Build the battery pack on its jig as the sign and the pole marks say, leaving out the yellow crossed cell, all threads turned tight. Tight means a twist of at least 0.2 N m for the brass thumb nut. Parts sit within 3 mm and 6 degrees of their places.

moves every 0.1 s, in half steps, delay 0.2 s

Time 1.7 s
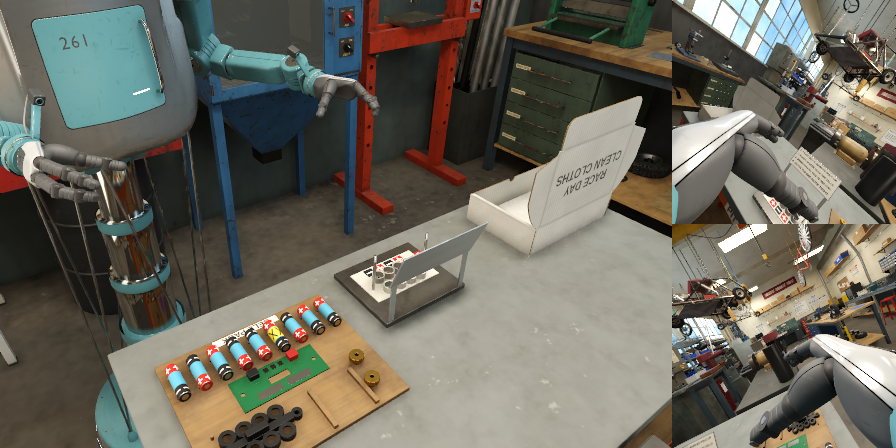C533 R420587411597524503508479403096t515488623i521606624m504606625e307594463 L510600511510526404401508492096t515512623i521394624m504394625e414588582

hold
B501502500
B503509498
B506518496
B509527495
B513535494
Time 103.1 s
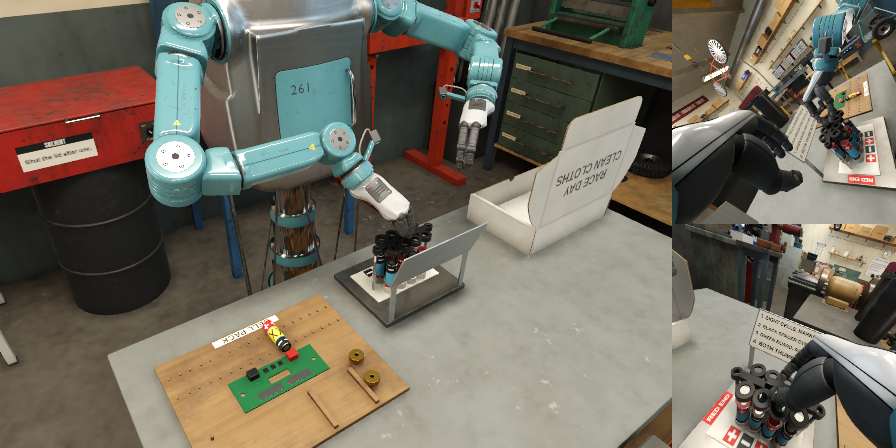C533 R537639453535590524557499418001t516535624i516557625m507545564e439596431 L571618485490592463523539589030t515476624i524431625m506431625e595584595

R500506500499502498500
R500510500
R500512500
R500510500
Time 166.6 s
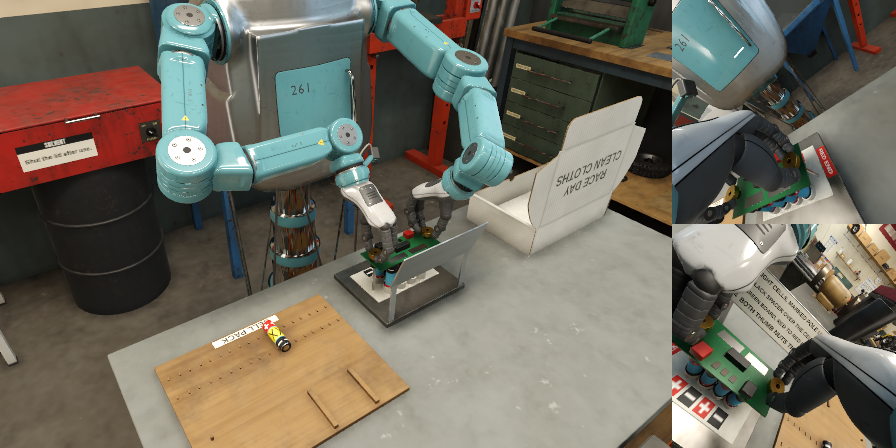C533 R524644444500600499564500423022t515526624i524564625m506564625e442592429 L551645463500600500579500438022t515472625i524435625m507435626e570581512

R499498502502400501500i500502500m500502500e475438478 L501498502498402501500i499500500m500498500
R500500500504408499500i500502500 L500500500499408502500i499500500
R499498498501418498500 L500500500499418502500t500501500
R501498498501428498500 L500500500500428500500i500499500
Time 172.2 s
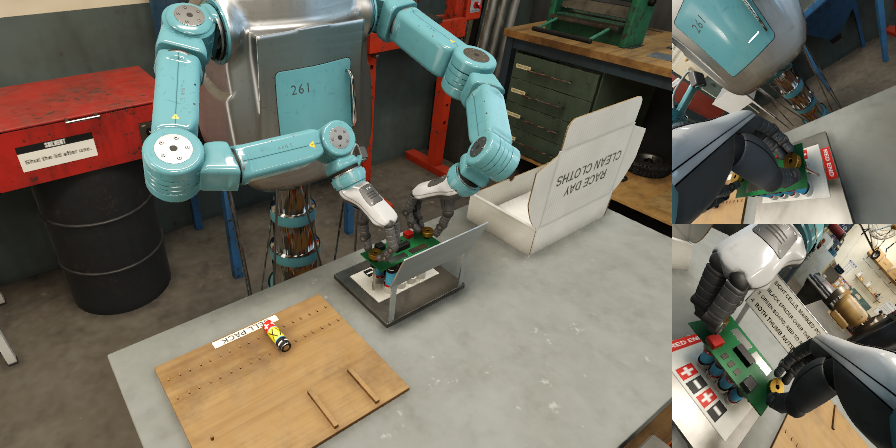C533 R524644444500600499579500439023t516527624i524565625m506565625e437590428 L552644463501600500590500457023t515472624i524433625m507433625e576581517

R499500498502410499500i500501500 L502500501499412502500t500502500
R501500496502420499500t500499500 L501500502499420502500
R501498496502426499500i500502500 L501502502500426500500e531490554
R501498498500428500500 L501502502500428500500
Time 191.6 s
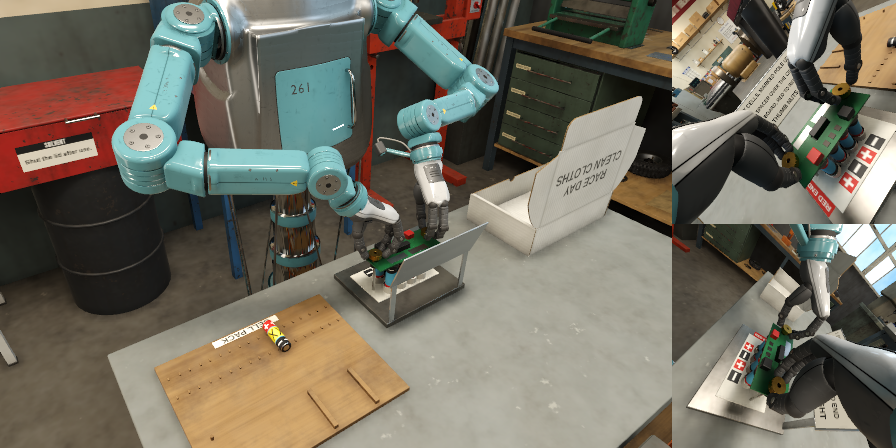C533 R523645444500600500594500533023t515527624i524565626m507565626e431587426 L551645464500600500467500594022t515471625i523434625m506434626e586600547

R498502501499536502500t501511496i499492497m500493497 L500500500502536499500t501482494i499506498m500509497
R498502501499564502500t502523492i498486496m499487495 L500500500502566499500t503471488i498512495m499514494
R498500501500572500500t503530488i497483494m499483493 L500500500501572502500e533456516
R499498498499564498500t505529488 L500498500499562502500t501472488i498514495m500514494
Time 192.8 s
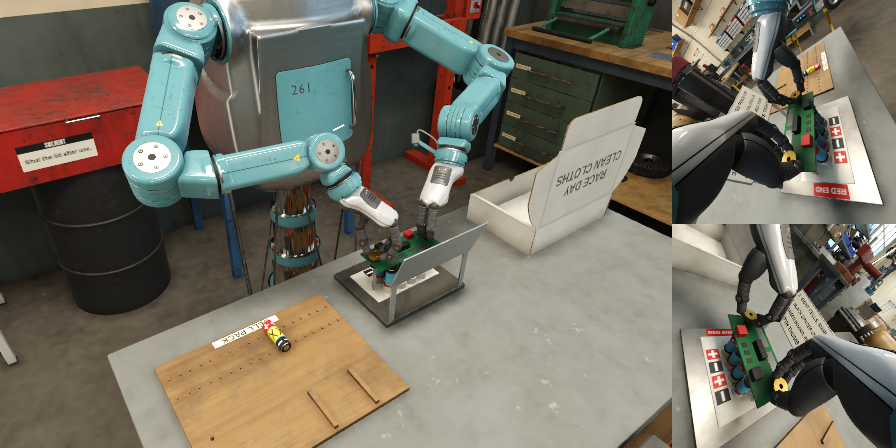C533 R524645445500600500592500462015t512531623i525558624m507565626e431596431 L552645464500600500538500593014t524466623i523435625m504439624e594589550

Lt488472488
hold
Rt509523492i497490497m500484493 Lt492477491i499514496m501510496
R498498494498500501500t504509498i498496499m500494498 L496496499500500500500t495491498i500505499m501504499
R498496494498494501500t500499500i500501500m499500500 L494496500500494500500t500501500i500499500m500499500
R498496494501460502500m499501500 L494494500502462499500i499498500e485532506
R496494495501424502500t500499500i500502500m500502500 L494494500502428499500t499501499m500498499
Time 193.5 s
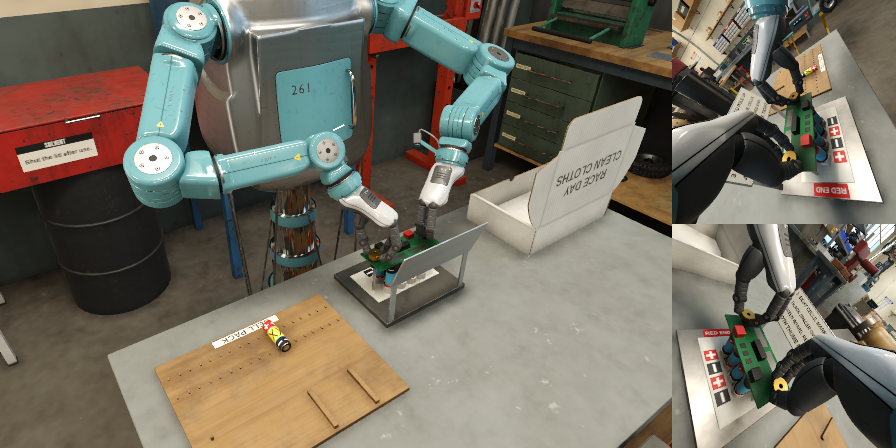C533 R524645445500600500591500460015t513531624i526558625m507565626e431597431 L552645464500600500540500592014t524466624i524435625m504439625e594588550

R497498497500410500500t500499500i500502500m500502500e496438470 L496498499500410500500t499501499i499498499m500498499
R499502496502412499500t500496499i500505499m500504499 L498502499498410499500t500503500i500497500m500497500
R501502496502432499500t501496500i499506499 L502504499498428499500t500503500i500499500m500498500
R503500497501464498500i498506499m501501499 L502502499499460498500t500502500i500501500
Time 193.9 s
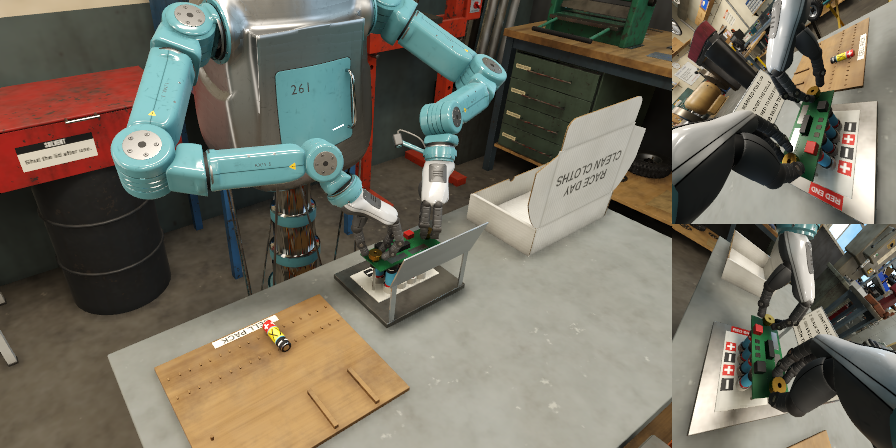C533 R523645445499600499600501503021t513529624i526562625m506568626e429588427 L551645464500600501498499600020t524469624i523433625m503435625e590596550

Rt502499501i497503501m501499500 Lt498503500i500502500m501500500
Ri498501501 Lt495503500m502499500
Rm500499500 Lt494503500
Ri500499500 Lt495502500i500499500
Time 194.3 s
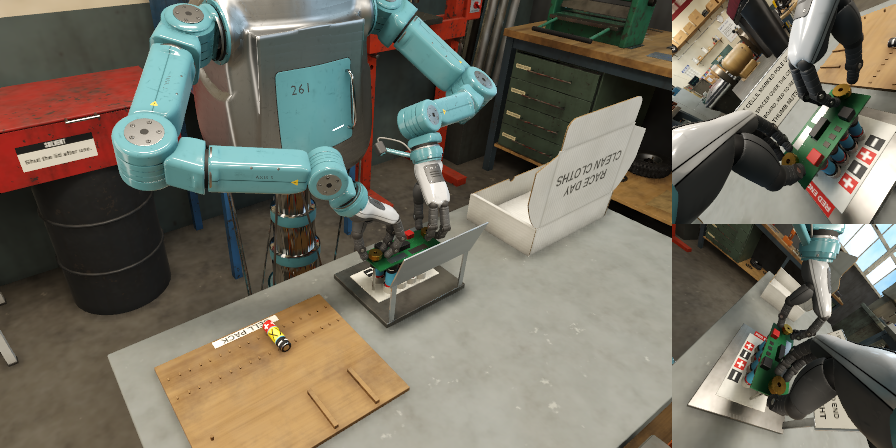C533 R523645444499600500594501534029t514525624i524569625m506570625e432585425 L551645464500600501466500594024t523472624i523432625m504433625e585602547

Rt500502500i500498500m500498500 Lt496500500i501501500m501501500
Rt500505500i500495500m500495500 Lt498497500i501504500m501504500
Rt500505500i500495500m500495500 L500500500500502500500
R500500500500502500500t500505500i500495500m500495500 Li500504500m500501500
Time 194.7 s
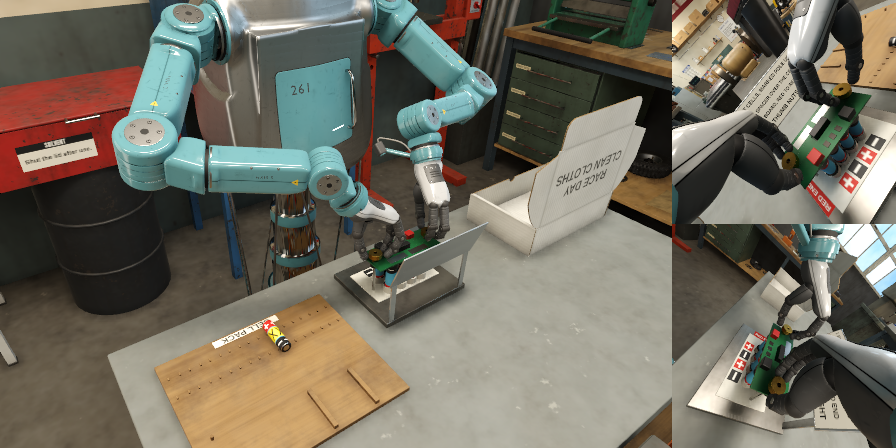C533 R523645444499600500594500533028t515525624i524568625m506568625e432585425 L551645464500600501466500594027t516474624i524432625m506433625e585602547

Rt500501500i500499500m500499500 L501500502500502500500t499498500i500502500m500499500
R498500501500502500500t501511497i499495499m500495498 L501500502500504500500t500497499i499502499m500502499
R498500501500506500500t502523492i498489496m499490495 L500500500500506500500t501486496i498507498m500509497
R498500501500532500500t503531487i498484494m499485493 L500500500500532500500t502480494i498511497m500512496
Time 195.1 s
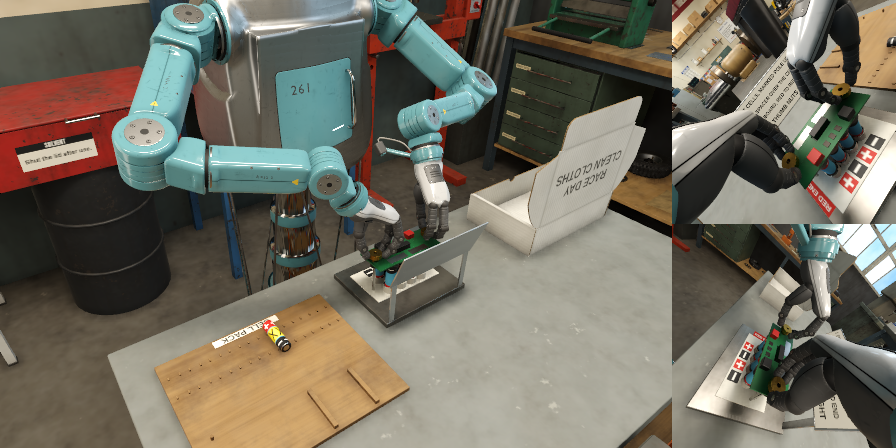C533 R523645444500600500595500533021t515528625i524564626m507564626e431585425 L551645464500600500467500594022t516472624i524436625m506434625e585602547

R499500502500562500500 L501500502500562500500
R501500502500568500500t504530487i498484494m499484493 L501498502500568500500t501480493i499511496m499511496
R502498499500560500500t507529488 L500498500501558502500t499481493i498512496
R501498498499546498500t510529488i497486495 L498500499501546502500t497478492i498514495m500511495
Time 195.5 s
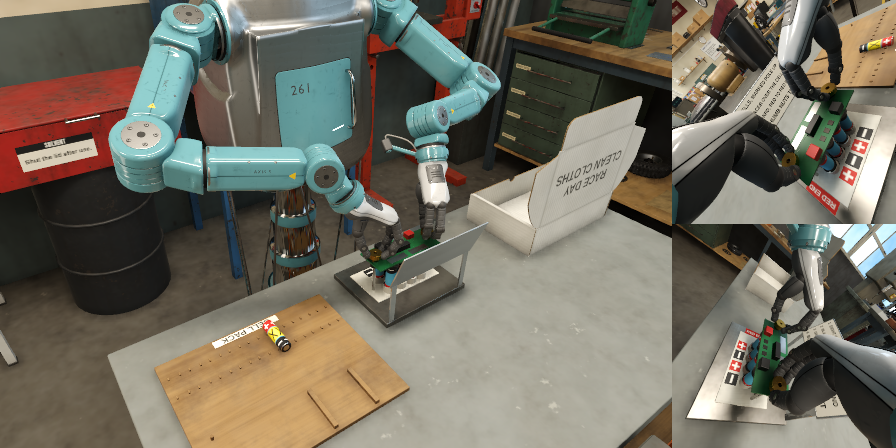C533 R523645444499600500599501510016t512532624i524562625m506564625e430586426 L551645464501600501490500599017t518469623i524436625m506437625e588598550

R501498498498536499500 L496498501498536501500t496476491i497516495m501511495
R499498498500526500500t513529487 L496498501500526500500t494473489i497517494m501511495
R501498498500520500500 L494498502501520502500
R501498498500516500500t516529488 L494498502501514502500t491474489e505486495
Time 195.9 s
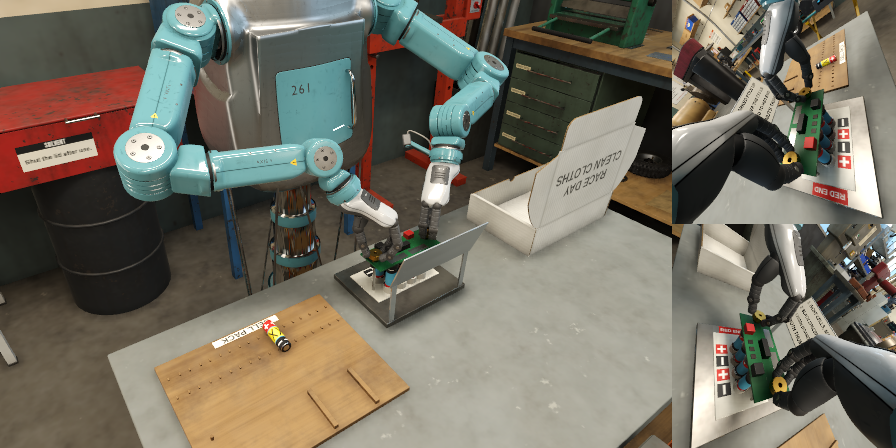C533 R523645444500600500597500475014t508533623i525561625m505563625e430592429 L552645464501600500524500597016t523468623i524436625m505439624e592593551

R499498498498512501500 L492498502500512500500t490474489
Rt516530487i496484494m500487494
Lt488474488
hold
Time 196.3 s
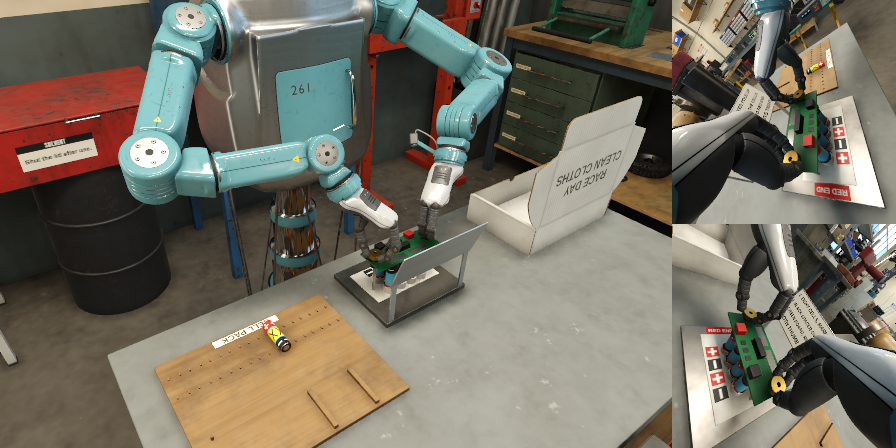C533 R523645444500600500594500465014t508533623i525562625m505561624e431594429 L552645463500600500533500594015t524468623i523435626m505440624e593591551

hold
Rt510517495i497491497m500493497 L492500502501504502500t493485495i499510497m500506497
R501498504502502499500t501502500i500499500m500499500 Lt499499500i500501500m500501500
Rt500499500i500501500m500501500 Lt500501500i500499500m500499500
R499496502500500500500t500499500i500502500m500501500 L492496502502502501500t500501500i500499500m500498500
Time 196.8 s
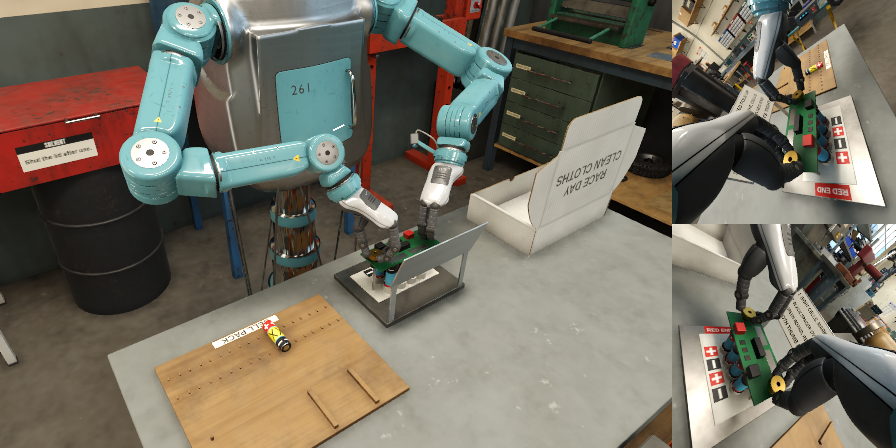C533 R523645444500600499593500464015t509532623i526562625m505561624e431594429 L552645463501600499535500594016t524468623i523435626m505440624e593591551

R499480502t501499500i500502500m500502500 L495480504t499502500i500498500m500497500
R494458500t501498500i500502500m500502500 L500458506t499502500i500497500m500498500
R477432492t503492500i499507500m500508500e480458481 L516434520t497508501i500493500m501491500
R456416485t505489501i499509500m501510500 L529418536t494509501m501490501
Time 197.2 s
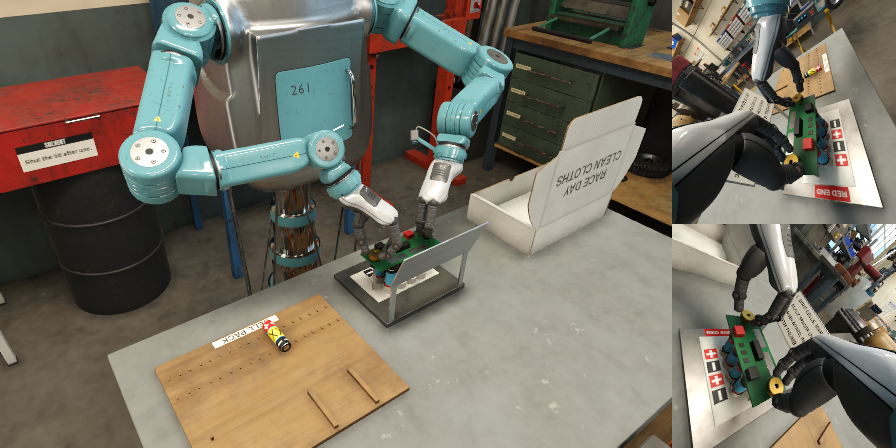C533 R523642444500600500593500464019t508530623i526565625m505564625e431593429 L551642464500600500536500593021t524470623i523432626m505437625e593590550

R440412479t505492501i499507500 L539412550t493508500m501492500
R432420477i499504500 L543418557t495504500i501498500
R443438481t502499500 L537436546t497502500
R463458485 L525458530
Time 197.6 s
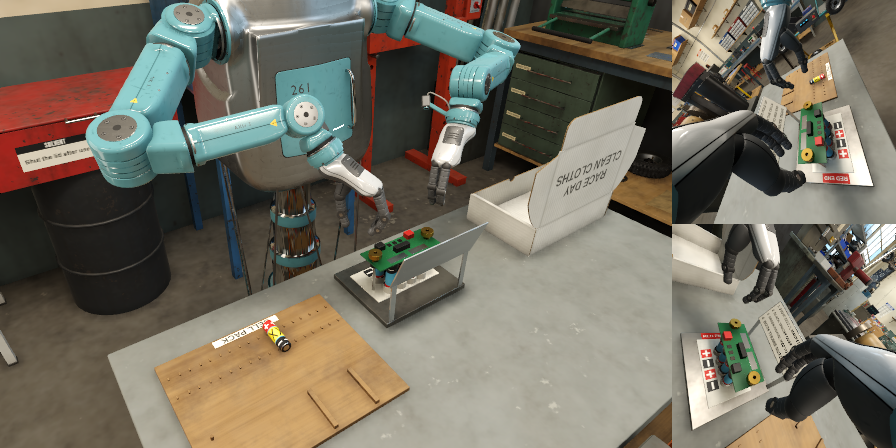C533 R513625441500600500593500463038t513520624i525573625m506574625e423583426 L558625472500600500536500593038t518479624i523426626m506427625e598582557

R483480492 L514480515
R495494495 Lt499500500
hold
R500500500
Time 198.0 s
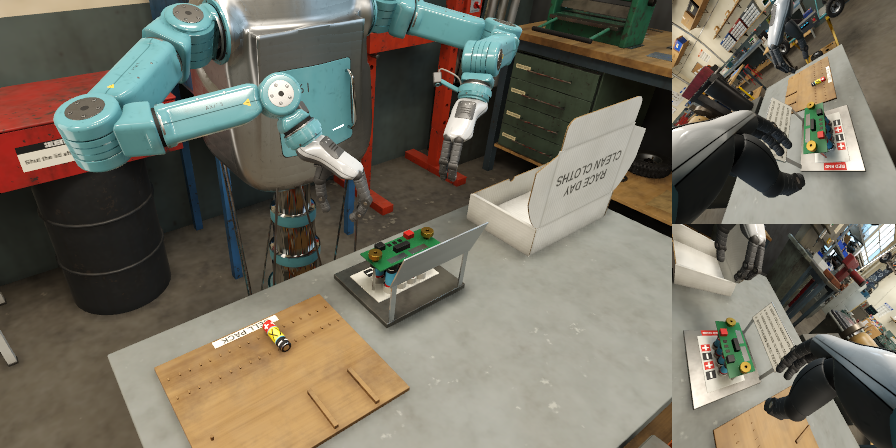C533 R506618438500600500593500464039t515520624i524574625m506574625e414577426 L563617478500600500536500593040t516481624i524425626m506426625e601576565

hold
hold
hold
hold
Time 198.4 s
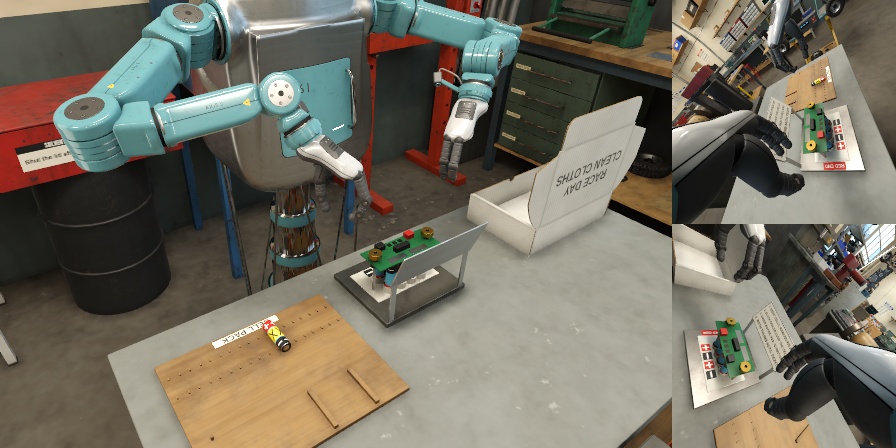C533 R506617438500600500593500463039t515520624i524574625m506574625e414577425 L563618478500600500536500593040t515481624i524425626m506426625e601576565

hold
R501500502
hold
hold
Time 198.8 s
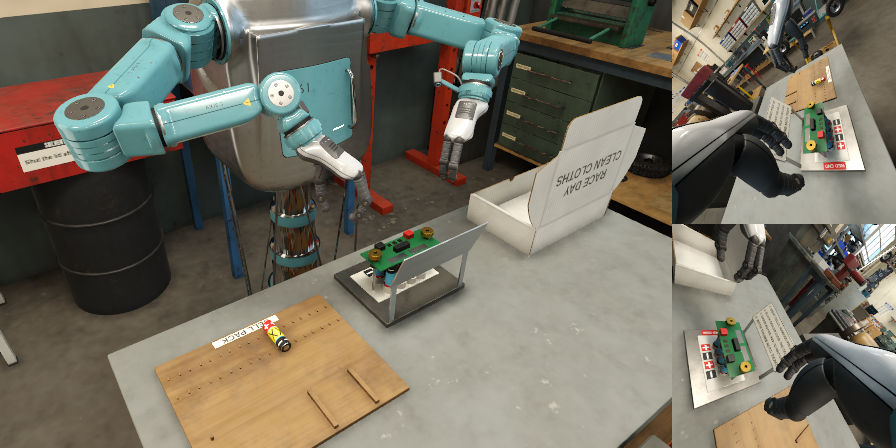C533 R506617438500600500593500463039t515520624i524574625m506574625e414577425 L563618478500600500536500593040t515481624i524425626m506426625e601576565

done
